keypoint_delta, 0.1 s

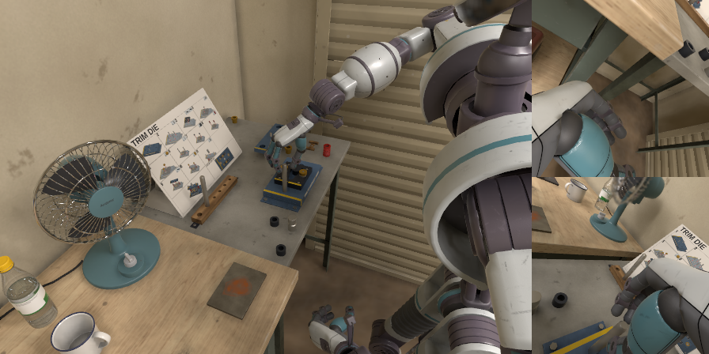R 39 692 938, -10 99 -2, -96 -10 -27, 30, tips 21 34 153, 34 84 154, 9 84 154. L 166 917 547, 47 39 79, 84 -49 -25, 40, tips 21 -27 153, 30 -88 155, 6 -88 154. Base. Camera 1695, -2 62 78, 100 4 0

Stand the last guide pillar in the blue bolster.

R488472497504501502496500500t500499500i500500500m500500500 L500500500t499500500 B500500500
